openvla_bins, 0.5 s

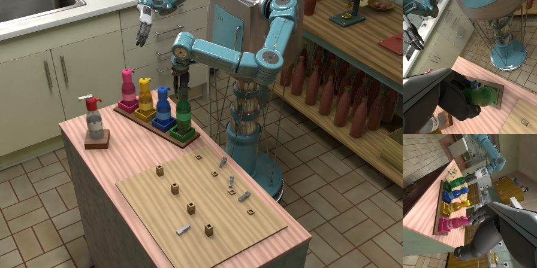R -252 -384 2023, -38 86 35, 22 45 -86, 67, tips 15 6 124, 21 88 126, 4 87 126. L -70 -135 1770, 1 95 31, 29 29 -91, 29, tips 14 -24 124, 24 -70 126, 5 -66 125. Base. Camera 2098, 0 -77 -63

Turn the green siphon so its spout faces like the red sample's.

128 128 128 128 128 128 178 128 128 128 128 128 128 128 128 128 124 128 133 128 134 132 38 128 128 128 128 128 128 128 128 128 128 128 128
